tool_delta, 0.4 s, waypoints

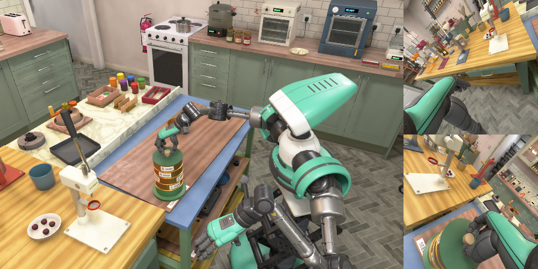R -134 804 1013, -1 100 -1, -100 -1 4, 28, tips 15 25 124, 21 67 126, 4 68 126, -13 61 122, -28 63 109. L 62 756 518, 0 100 0, 99 0 17, 96, tips 15 12 123, 21 -106 124, 4 -106 125, -13 -107 122, -28 -104 102. Base. Camera 1051, 1 57 82, 100 -2 0

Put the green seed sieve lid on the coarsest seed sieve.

R481492458500500500543t500479500i500523500m500522500r500526500l500528499 L500500500 B500500500
